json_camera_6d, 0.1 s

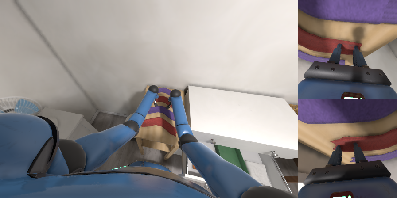R 228 49 901, 19 36 91, -83 -44 34, 39. L 27 5 939, -3 31 95, -100 8 -6, 38. Base. Head 11 52. Camera 1054, 0 -62 -78
{"right": {"position": [0.228, 0.049, 0.901], "rotation": [-0.523, 0.825, -0.214, -0.831, -0.438, 0.343], "gripper": 0.039}, "left": {"position": [0.027, 0.005, 0.939], "rotation": [0.091, 0.946, -0.310, -0.995, 0.077, -0.059], "gripper": 0.038}, "base": [0.000, 0.000, 0.000], "head": [0.200, 0.900]}

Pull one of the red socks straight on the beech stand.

{"right": {"position": [0.229, 0.050, 0.904], "rotation": [-0.523, 0.825, -0.214, -0.831, -0.438, 0.343], "gripper": 0.039}, "left": {"position": [0.027, 0.008, 0.942], "rotation": [0.091, 0.945, -0.314, -0.995, 0.076, -0.058], "gripper": 0.037}, "base": [0.000, 0.000, 0.000], "head": [0.201, 0.900]}
